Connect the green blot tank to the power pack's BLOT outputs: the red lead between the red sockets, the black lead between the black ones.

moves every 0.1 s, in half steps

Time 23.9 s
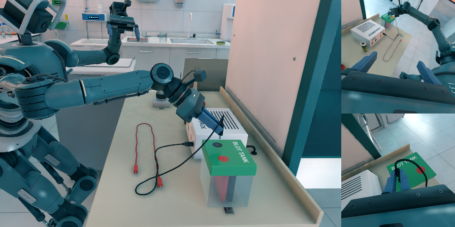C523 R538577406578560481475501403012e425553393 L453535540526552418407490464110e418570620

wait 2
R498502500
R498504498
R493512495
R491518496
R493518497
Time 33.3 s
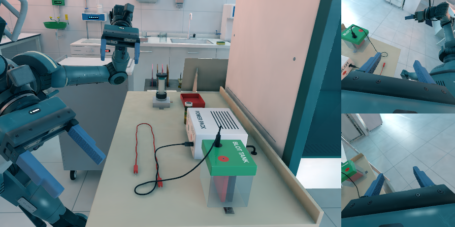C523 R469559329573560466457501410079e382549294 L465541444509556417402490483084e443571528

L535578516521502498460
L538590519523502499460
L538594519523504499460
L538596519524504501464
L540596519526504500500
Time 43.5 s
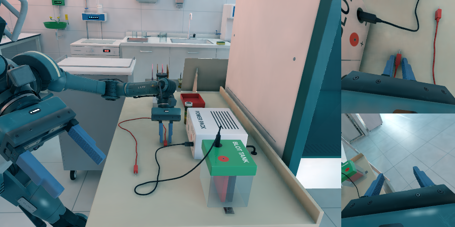C523 R469559329573560466457501410079e382549294 L500622463502586449400500496021e437591529

hold
hold
L500500500500500500479
hold
hold
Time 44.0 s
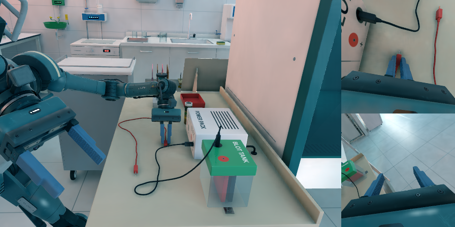C523 R469559329573560466457501410079e382549294 L500622462502586449400500496012e437592528

hold
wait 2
L500498500
L498496501
L499488503500494500500
L502478506498490501500
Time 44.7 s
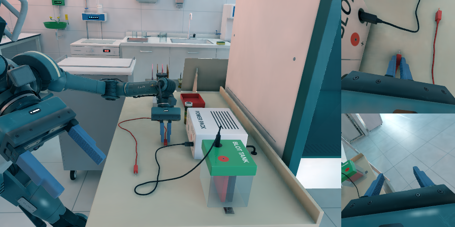C523 R469559329573560466457501410079e382549294 L500620463503586449400500493012e437591529

L502468506500484500500
L501464502500476500500
L501468497500470500500
L502472495500466500500
L501474491500464500500
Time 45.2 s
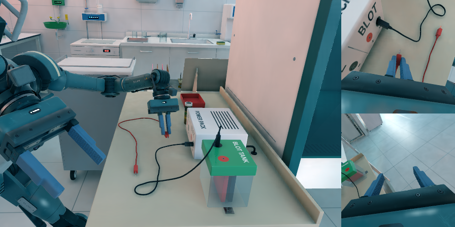C523 R469559329573560466457501410079e382549294 L501612462516586451405500468012e436589532

L501476491500464500500
L501476491500462500500
L501476491500462500500
L501476491500464500500
L501478491500464500500
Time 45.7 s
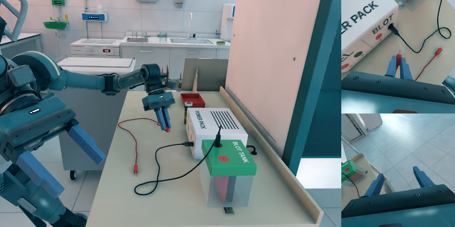C523 R469559329573560466457501410079e382549294 L501605460532585459422500438012e436587533

L501478491500462500500e512500487
L503480492500462500500
L506486493500464500500
L510492494500464500500
L517502495501464502500
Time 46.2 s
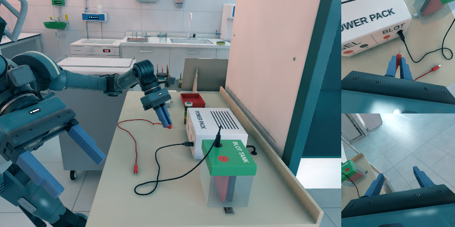C523 R469559329573560466457501410079e382549294 L503601458544585473448500415012e439586529

L523508497501462502500
L523512499502462499500
L523514497502464499500
L523516499500464500500
L522520500500464500500
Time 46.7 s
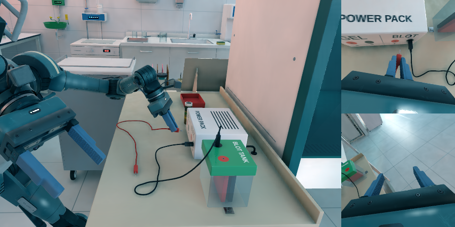C523 R469559329573560466457501410079e382549294 L509605458550586490480500402012e444587522

L518526501500466500500
L513532501500468500500
L510530503500474500500
L505524502502482499500
L503514501
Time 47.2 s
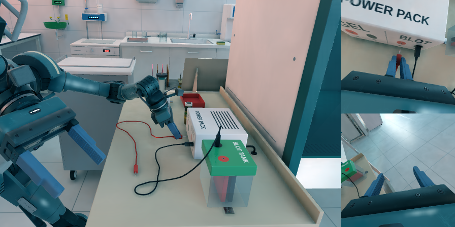C523 R469559329573560466457501410079e382549294 L512612458552586502504500400012e446590516

L500506500500496500500
hold
hold
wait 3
L504500499
L506500500
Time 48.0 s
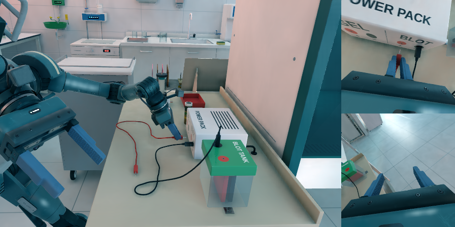C523 R469559329573560466457501410079e382549294 L513613458551586503505500400012e446591516

L513498499499500498500
L520498501
L520498501
L515498500
L513498501
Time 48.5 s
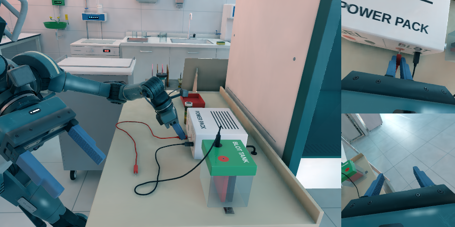C523 R469559329573560466457501410079e382549294 L517612458552585502505500400012e447590514

L515500500
L517500500501500497500
L522500500500500496500
L524500501500500494500
L526500500499500492500
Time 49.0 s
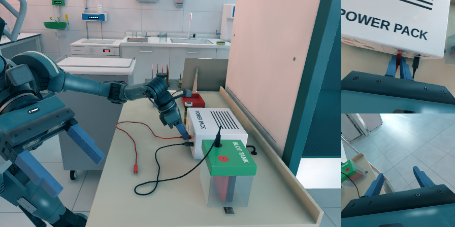C523 R469559329573559466457501410079e382549294 L520612458553585503505500400012e448589513

L524500501499500492500
L522500500
L513500499499500496500
L504498500498500501500
L500498500
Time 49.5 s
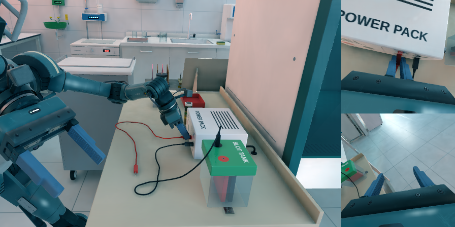C523 R469559329573560466457501410079e382549294 L520612458552586503505500400012e448589513

L497498499
hold
hold
L499500498500500500518
L502500499
